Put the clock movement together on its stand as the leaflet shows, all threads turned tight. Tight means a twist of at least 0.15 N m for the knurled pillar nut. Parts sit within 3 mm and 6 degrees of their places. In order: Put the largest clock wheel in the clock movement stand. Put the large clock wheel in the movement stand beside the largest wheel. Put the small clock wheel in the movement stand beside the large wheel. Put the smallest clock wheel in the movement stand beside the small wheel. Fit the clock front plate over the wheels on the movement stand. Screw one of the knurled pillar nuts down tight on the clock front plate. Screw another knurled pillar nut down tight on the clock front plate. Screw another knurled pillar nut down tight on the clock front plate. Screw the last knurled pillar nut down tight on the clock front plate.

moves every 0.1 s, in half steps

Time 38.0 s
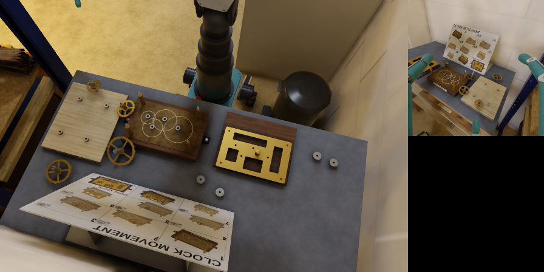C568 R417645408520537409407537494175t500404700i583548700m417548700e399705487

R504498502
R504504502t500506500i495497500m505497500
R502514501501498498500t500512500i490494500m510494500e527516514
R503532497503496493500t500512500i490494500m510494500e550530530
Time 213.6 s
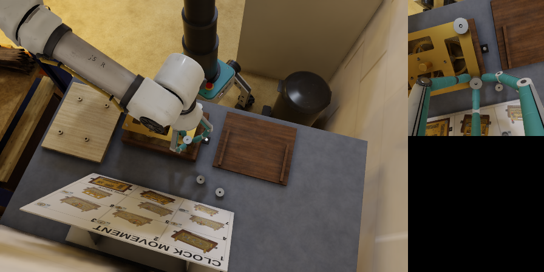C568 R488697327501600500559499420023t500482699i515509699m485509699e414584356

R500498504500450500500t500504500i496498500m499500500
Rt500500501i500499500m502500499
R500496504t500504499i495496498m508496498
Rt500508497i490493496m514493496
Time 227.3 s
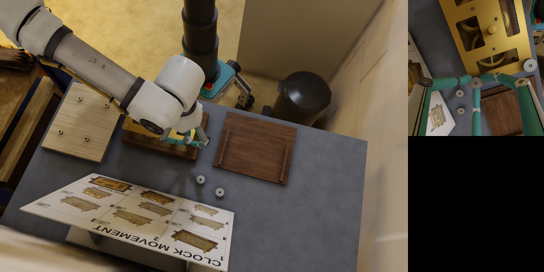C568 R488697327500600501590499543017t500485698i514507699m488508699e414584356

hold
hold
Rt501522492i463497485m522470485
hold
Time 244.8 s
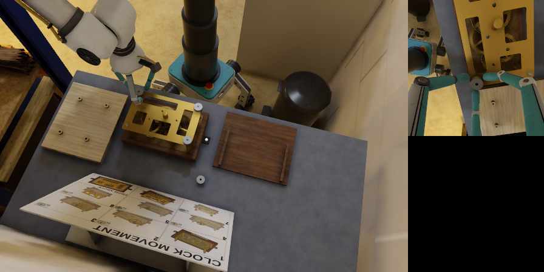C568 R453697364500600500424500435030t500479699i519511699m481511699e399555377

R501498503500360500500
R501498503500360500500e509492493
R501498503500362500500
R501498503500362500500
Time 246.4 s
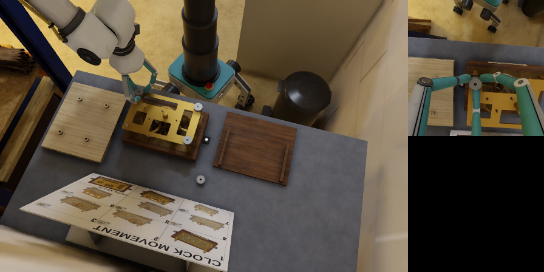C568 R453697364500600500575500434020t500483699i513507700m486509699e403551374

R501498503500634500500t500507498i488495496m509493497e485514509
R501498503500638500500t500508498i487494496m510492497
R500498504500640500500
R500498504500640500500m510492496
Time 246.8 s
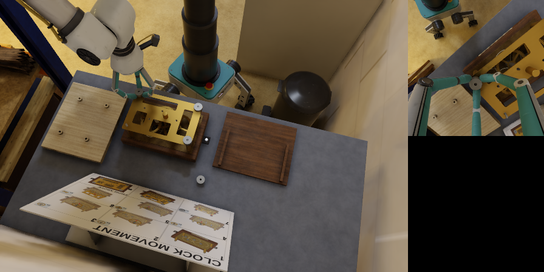C568 R453697363500600500497500400018t500484699i513507700m486509699e401553376

R500498504500640500500t500507498i487494495e488512508
R500498504500638500500t500508497i485493494m511491495
R500498504500638500500t500509497i483493494m512490495
R502498505500638500500t500511497i482492493m514489494
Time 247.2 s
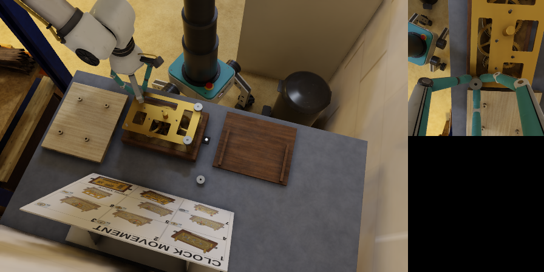C568 R453697363500600500425500434018t500484699i513507700m487509699e399555377

R502496505500640500500e487514510
R502496505500640500500
R502496505500640500500i483493493
R502498505500640500500
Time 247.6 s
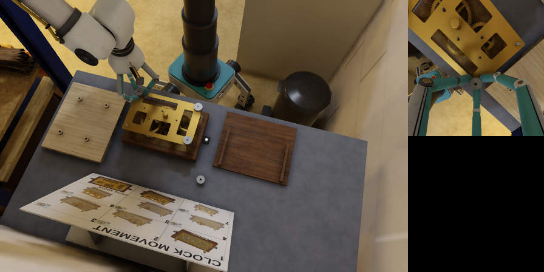C568 R453697363500600500400500510018t500484699i513507700m487509699e397557379

R504498506500640500500e491512507
R504498506500640500500
R502496505500638500500
R502496505500638500500e490512509
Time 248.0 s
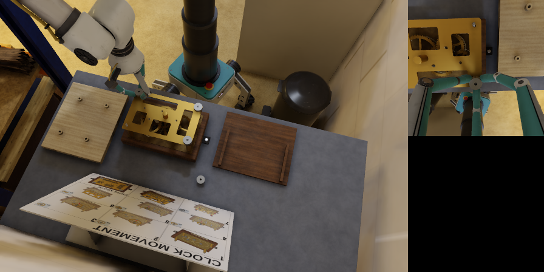C568 R453697363500600500440500580018t500484699i513507699m487509699e395558380

R505496504500640500500i481493493
R505496504500640500500
R505496504500640500500e487514510
R505498504500638500500
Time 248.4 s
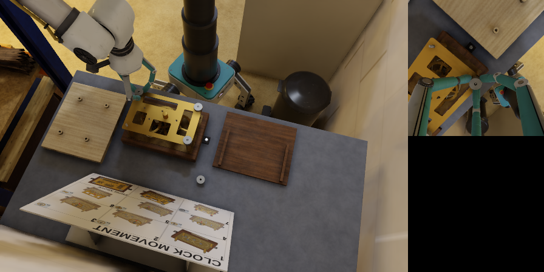C568 R453697364500600500517500599018t500484699i513507699m487509699e393560381

R503498503500638500500
R503496503498640499500
R503496503500640500500e489514511
R504496502500640500500t501507498i488495496m510493497
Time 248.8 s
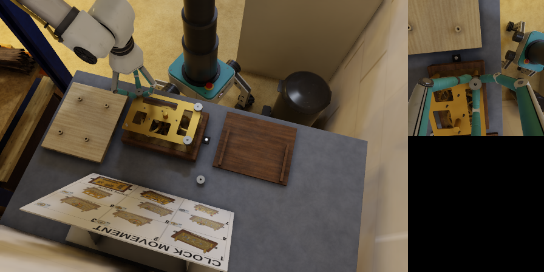C568 R453697364500600500584500555018t500484699i512507699m486508699e392562383

R504498502500632500500t500506498i491496497m507495497
R502496501500596500500t500502499i497499499m503498499
R504498502500548500500t500499500i500501500m500500499
R501498503500476500500t500499500i501501500m499500500
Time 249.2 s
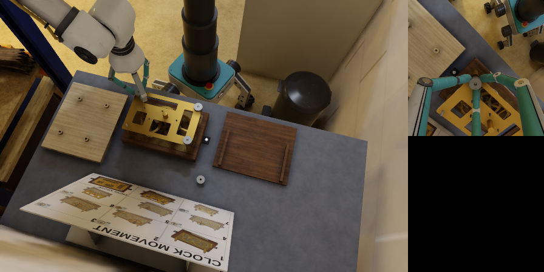C568 R453697364500600500600500497020t500483699i514507700m486509700e390564384

R501498503500418500500t500498500i501501500m498500500e503494497
R501496503500378500500t500498500i502501500m498501500
R502498501500364500500t500496500i503502500m497502500
R501498503500360500500m498502500e508488492
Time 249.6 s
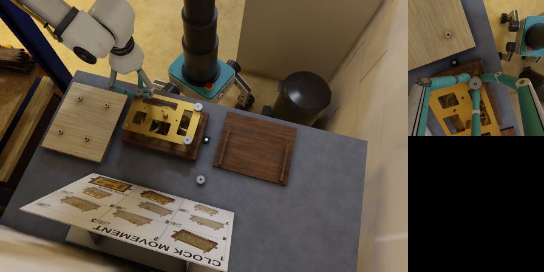C568 R453697364500600500590500543024t500480699i515509700m483510699e392562383

R501498503500360500500t500499500i503502500
R501498503500360500500
R501498503498360499500
R503498503500360500500e510492491
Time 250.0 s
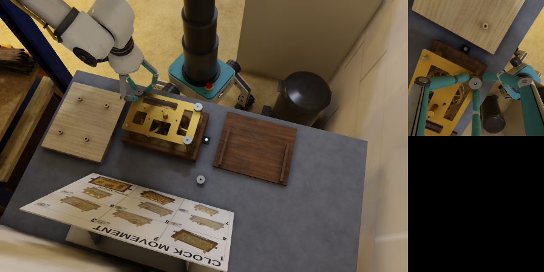C568 R453697364500600500520499598030t500479699i518511700m482511700e393560381

R504498502500362500500t500499500m499500500
R503498503500362500500
R501498503500362500500
R502498501498360499500e509492493
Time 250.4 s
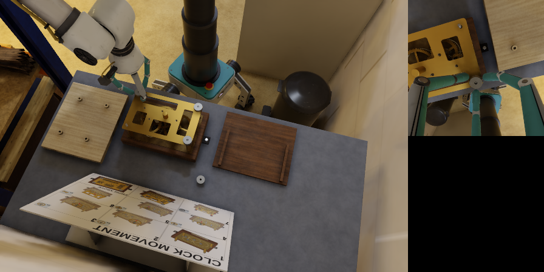C568 R453697364500600501451499587031t500478699i518511700m481511700e395558380

R501498503500360500500
R501498503500360500500
R501498503500360500500
R503498503500360500500e508494492
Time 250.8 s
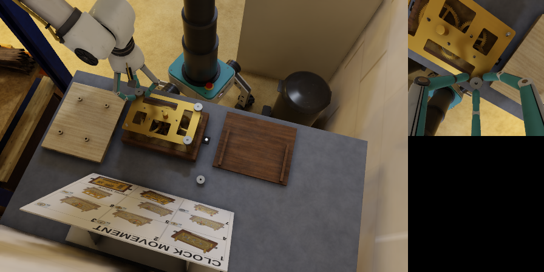C568 R453697364500600501403500523031t500478699i518511700m481511700e397556378

R504498502500360500500
R501498503500360500500
R501500503500360500500
R501498503500360500500
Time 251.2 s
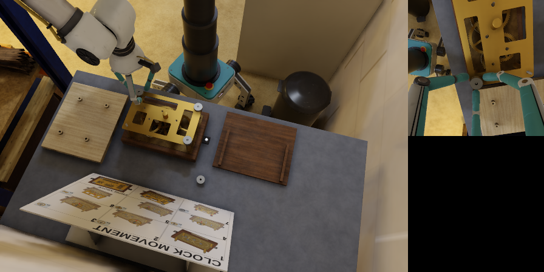C568 R453697364500600501417500444031t500478699i518511700m481511700e399555377

R503498503500362500500e509492495
R503498503500362500500
R503498503500362500500
R500498504500360500500
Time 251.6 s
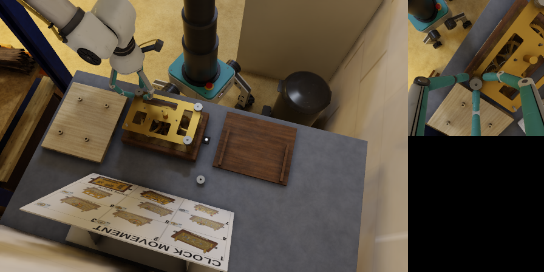C568 R453697364500600500484500401031t500478699i518511700m481511700e401553376

R501498503500360500500t500503500i497498500m503498500
R501498503500360500500t500505500i495497500m504497500e509492493
R501498503500368500500m504497500
R501498503500406500500t500505500i495497500m505497500
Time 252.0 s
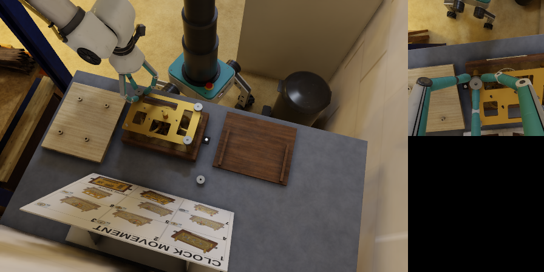C568 R453697364500600500569500428023t500482699i515509700m484509700e403551375

R501498503500450500500t500505500i499499500m505498500
Rt500503499i495497498m505498498
Rt500507497i489493495m510495495
R503500503t500512495i483489493m516492493
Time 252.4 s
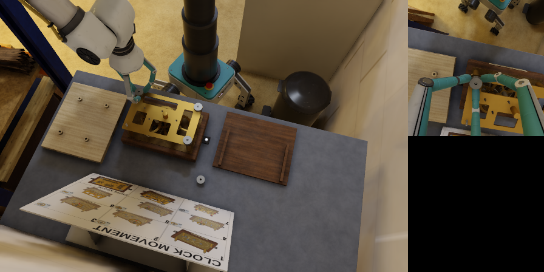C568 R453697364500600500583500444020t500483699i513508700m485508699e403551374

R503500503500508500500
R503498503500546500500i485490494
R501498503500590500500i485491494
R501498503500622500500e486512507
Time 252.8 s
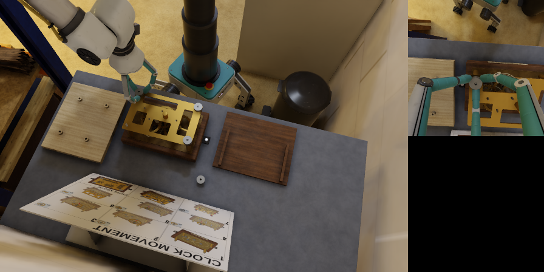C568 R453697364500600500569500428018t500484699i513507699m486508699e403551374

R501498503500634500500
R503498503500638500500
R501500503500640500500
R501498503500640500500i484491494m514491495e487514510
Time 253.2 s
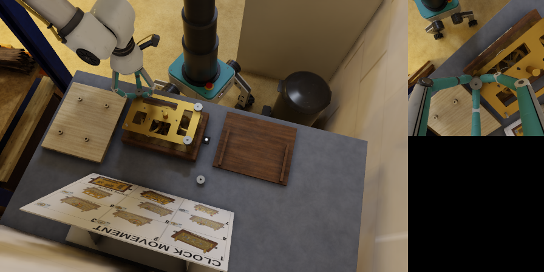C568 R453697364500600500496500400018t500484699i513508699m486508699e401553376

R501498503500640500500
R500498504500638500500
R500498504500638500500
R502498505500638500500e491516507
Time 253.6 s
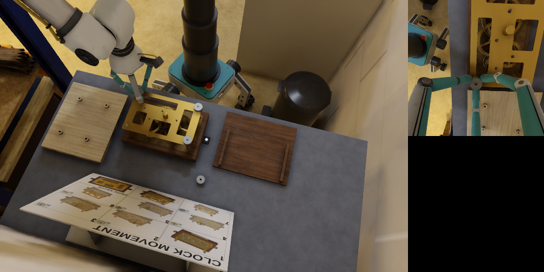C568 R453697363500600500424500434018t500484699i513508699m486508699e399555377

R503498503500640500500
R503498503500640500500
R500498504500640500500
R502498505500640500500e487514510
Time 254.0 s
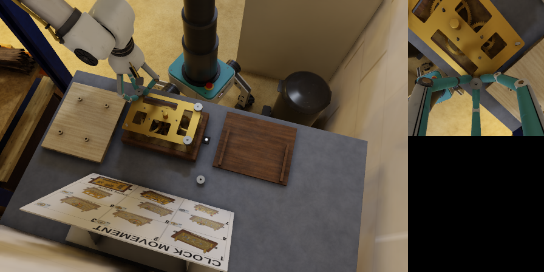C568 R453697363500600500401500511018t500485699i513508699m486508699e397556378

R503498503500640500500
R503498503500638500500t500510497i483492494m513490495
R503498503500638500500
R503498503500638500500
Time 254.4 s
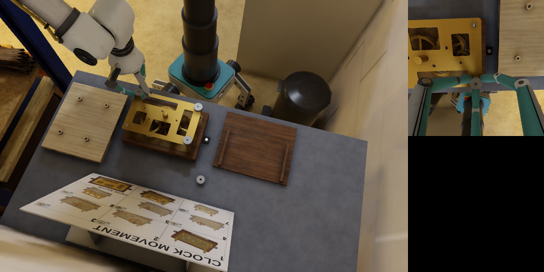C568 R453697363500600500440500580018t500484699i513508699m486507699e395558380

R503498503500640500500e490512509
R503498503500640500500
R503498503500640500500
R503498503500640500500e487514510
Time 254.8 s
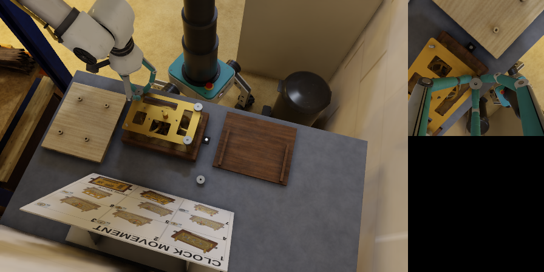C568 R453697364500600500518500598018t500484699i513508699m486507699e393560381

R503498503500640500500
R503498503500638500500m515492495
R503498503500638500500
R503498503500638500500e490516509
